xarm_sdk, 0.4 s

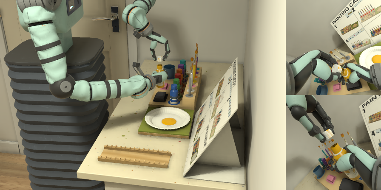R 396 44 158, -17 97 -16, 99 17 1, 0, tips 11 44 99, 18 40 102, 4 30 99. L 405 2 237, 0 2 -100, -97 -26 0, 20, tips 12 -21 104, 21 -53 105, 5 -53 106. Base. Camera 544 -1446 780, -13 89 -44, 99 13 -3
right.set_servo_cartesian([395.8, 43.9, 157.8, 177.2, -80.9, 102.7])
right.set_gripper_position(0)
right.move_thumb(11.3, 44.2, 99.2)
right.move_index(17.8, 39.9, 102.3)
right.move_middle(4.3, 30.0, 99.0)
left.set_servo_cartesian([405.2, 2.2, 236.7, -180.0, 1.1, -75.2])
left.set_gripper_position(208)
left.move_thumb(12.2, -21.1, 104.5)
left.move_index(20.9, -53.4, 105.3)
left.move_middle(5.1, -53.4, 105.9)
base.move(0.0, 0.0, 0.0)

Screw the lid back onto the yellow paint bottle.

right.set_servo_cartesian([396.7, 42.7, 157.3, 176.9, -80.8, 103.0])
right.move_thumb(17.7, 68.8, 82.1)
right.move_index(15.6, 22.2, 91.7)
right.move_middle(4.4, 28.0, 98.2)
left.set_servo_cartesian([405.3, 2.0, 236.8, -180.0, 1.1, -75.2])
left.set_gripper_position(48)
left.move_thumb(14.3, -34.1, 100.5)
left.move_index(18.9, -46.5, 103.2)
left.move_middle(5.1, -47.4, 103.9)
base.move(-0.1, 0.1, 0.0)
